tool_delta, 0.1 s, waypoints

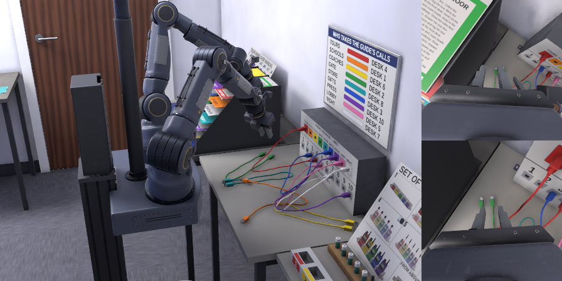R 197 811 1883, 32 86 39, 78 -1 -63, 28. L 164 693 1962, 37 86 34, 68 0 -74, 28. Base. Camera 938, -1 40 91, 100 3 0

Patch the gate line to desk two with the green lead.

R500500502 L500500501 B500500500
